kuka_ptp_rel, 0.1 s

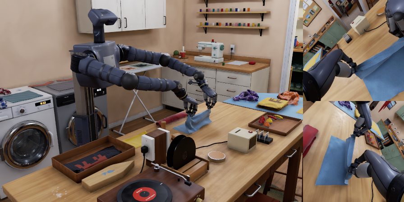R joints 77 5 -97 63 71 -41 17, 617 108 113, 0 0 -100, 66 75 0, 0, tips 16 41 125, 22 48 125, 8 51 127, -13 47 122, -28 49 109. L joints 73 43 -87 64 88 -37 -8, 697 280 117, 4 -2 -100, -90 44 -5, 0, tips 14 -41 125, 22 -46 124, 9 -52 127, -12 -47 122, -28 -49 110. Torso joints 817. Base. Camera 1136 -1514 734, -41 86 -30, 90 43 -2

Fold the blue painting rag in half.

R: PTP_REL {A1 -0.24, A2 -0.61, A3 0.73, A4 -2.19, A5 1.92, A6 -0.10, A7 -3.33}
L: PTP_REL {A1 0.30, A2 -2.64, A3 0.67, A4 -4.39, A5 1.50, A6 -1.70, A7 -2.59}
